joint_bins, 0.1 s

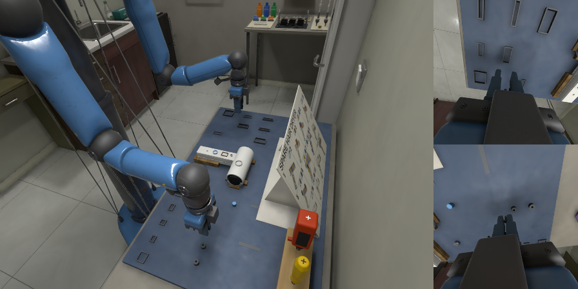R joints 11 10 92 0 -102 -10, 492 -295 925, 0 0 -100, -1 -100 0, 8. L joints 10 0 109 0 -109 -10, 424 274 953, 0 0 -100, -1 -100 0, 22. Torso joints 806. Base. Camera 691 -586 1566, -31 67 -68, 93 35 -8

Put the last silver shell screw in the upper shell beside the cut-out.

117 122 137 128 124 139 15 128 128 128 128 128 128 60 128 128 128 128
